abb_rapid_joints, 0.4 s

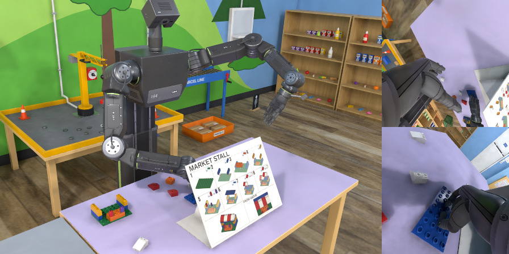R joints 23 24 -48 86 63 -63 -57, 422 -44 11, 0 0 -100, 2 100 0, 7, tips 14 25 89, 15 53 91, 5 37 55, -8 34 49, -17 33 46. L joints 122 50 -146 80 141 -81 120, 496 311 301, 2 -80 -60, 53 -50 69, 81, tips 13 10 103, 18 -89 104, 3 -90 105, -11 -90 102, -24 -88 86. Torso joints 773. Base. Camera 1355 -1003 865, -67 64 -37, 68 73 3
T_ROB_R: MoveAbsJ [22.7,24.2,-47.6,86.1,63.5,-62.6,-57.5], vmax, fine, tool0;
T_ROB_R: g_MoveTo 7.1;
T_ROB_R: Set_thumb [14.5,25.3,89.5];
T_ROB_R: Set_index [14.9,52.7,90.6];
T_ROB_R: Set_middle [5.0,37.2,55.0];
T_ROB_R: Set_ring [-7.9,34.4,49.4];
T_ROB_R: Set_little [-17.2,33.1,46.5];
T_ROB_L: MoveAbsJ [122.2,50.4,-145.8,79.5,141.1,-80.7,120.3], vmax, fine, tool0;
T_ROB_L: g_MoveTo 80.6;
T_ROB_L: Set_thumb [12.6,10.3,103.3];
T_ROB_L: Set_index [17.7,-89.0,104.3];
T_ROB_L: Set_middle [3.4,-89.5,105.2];
T_ROB_L: Set_ring [-10.5,-90.1,102.1];
T_ROB_L: Set_little [-23.6,-87.9,85.7];
Set_torso [773.0];
Set_base [0.0,0.0,0.0];

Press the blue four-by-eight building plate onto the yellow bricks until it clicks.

T_ROB_R: MoveAbsJ [24.2,30.7,-45.2,100.6,65.4,-69.9,-48.7], vmax, fine, tool0;
T_ROB_R: g_MoveTo 4.2;
T_ROB_R: Set_thumb [14.6,27.1,88.6];
T_ROB_R: Set_index [14.8,50.5,89.7];
T_ROB_R: Set_middle [5.0,37.3,55.0];
T_ROB_R: Set_ring [-8.0,34.5,48.9];
T_ROB_R: Set_little [-17.2,32.1,47.5];
T_ROB_L: MoveAbsJ [122.3,50.4,-145.8,79.6,141.1,-80.7,120.3], vmax, fine, tool0;
T_ROB_L: Set_index [17.8,-89.0,104.3];
T_ROB_L: Set_middle [3.4,-89.5,105.3];
